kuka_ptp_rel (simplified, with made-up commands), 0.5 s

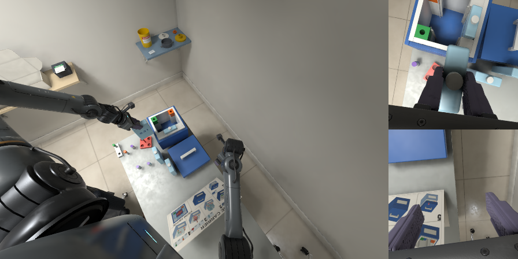R joints 14 -9 -32 79 8 -95 129, 461 20 292, 1 3 -100, 97 -24 1, 94. L joints 1 104 -58 113 -10 -3 -98, 305 520 351, 35 -12 -93, -32 -95 0, 32. Torso joints 742. Base. Camera 208 37 1073, 34 26 -91, 61 -80 0

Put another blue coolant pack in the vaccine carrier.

L: PTP_REL {A1 8.41, A2 -17.03, A3 20.79, A4 -16.64, A5 -31.13, A6 2.83, A7 -9.80}
L: GRIP(0.0)
